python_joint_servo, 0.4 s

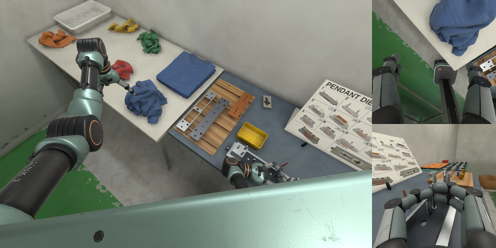R joints -8 -1 61 101 105 38, 214 -453 76, -32 -95 0, -95 32 0, 0, tips 0 -10 130, 12 7 131, -12 7 131. L joints 51 0 48 0 -99 90, 657 238 218, 0 0 -100, 0 -100 0, 126, tips 0 75 145, 12 -74 147, -12 -74 147. Torso joints 863. Base. Camera 120 -9 807, 50 -7 -87, -14 -99 0
right.servo_j([-0.144, -0.012, 1.069, 1.762, 1.838, 0.672])
right.gripper.move(0.000)
right.move_thumb(0.000, -0.010, 0.130)
right.move_index(0.012, 0.007, 0.131)
right.move_middle(-0.012, 0.007, 0.131)
left.servo_j([0.891, 0.000, 0.837, -0.001, -1.728, 1.571])
left.gripper.move(0.126)
left.move_thumb(0.000, 0.075, 0.145)
left.move_index(0.012, -0.074, 0.147)
left.move_middle(-0.012, -0.074, 0.147)
torso.move(0.863)
base.move(0.000, 0.000, 0.000)

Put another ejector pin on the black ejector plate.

right.gripper.move(0.017)
right.move_thumb(0.000, -0.018, 0.130)
right.move_index(0.012, 0.017, 0.131)
right.move_middle(-0.012, 0.017, 0.131)
base.move(0.000, 0.000, 0.001)
